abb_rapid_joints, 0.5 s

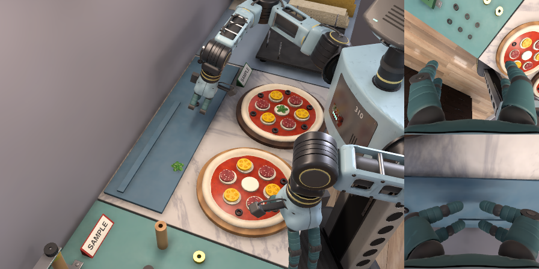R joints 106 65 -103 118 85 -87 -6, 456 -275 57, 17 -10 -98, 53 85 0, 22, tips 19 -19 109, 19 19 110, -19 19 109, -19 -19 109. L joints -10 135 28 96 -44 95 -66, 417 317 267, 0 0 -100, 0 -100 0, 112, tips 19 66 131, 19 -66 131, -19 -66 131, -19 66 131. Torso joints 616. Base. Camera 676 659 964, -16 -66 -73, -98 22 2
T_ROB_R: MoveAbsJ [106.0,65.4,-102.5,118.1,85.1,-87.3,-5.9], vmax, fine, tool0;
T_ROB_R: g_MoveTo 22.4;
T_ROB_R: Set_thumb [18.6,-19.4,109.2];
T_ROB_R: Set_index [18.6,19.2,109.6];
T_ROB_R: Set_middle [-18.6,18.7,108.7];
T_ROB_R: Set_ring [-18.6,-18.7,109.1];
T_ROB_L: MoveAbsJ [-10.3,135.1,27.6,96.0,-44.4,95.2,-66.3], vmax, fine, tool0;
T_ROB_L: g_MoveTo 111.7;
T_ROB_L: Set_thumb [18.6,66.1,131.0];
T_ROB_L: Set_index [18.6,-66.1,131.0];
T_ROB_L: Set_middle [-18.6,-66.1,131.0];
T_ROB_L: Set_ring [-18.6,66.1,131.0];
Set_torso [616.5];
Set_base [0.0,0.0,0.0];

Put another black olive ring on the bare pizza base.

T_ROB_R: MoveAbsJ [103.6,72.1,-106.6,110.0,83.3,-80.8,-22.8], vmax, fine, tool0;
T_ROB_R: g_MoveTo 22.0;
T_ROB_R: Set_thumb [18.6,-19.4,109.1];
T_ROB_R: Set_index [18.6,19.3,109.5];
T_ROB_R: Set_middle [-18.6,18.3,108.9];
T_ROB_R: Set_ring [-18.6,-18.9,109.3];
T_ROB_L: MoveAbsJ [-10.3,135.0,27.6,96.1,-44.5,95.0,-66.2], vmax, fine, tool0;
Set_torso [617.4];
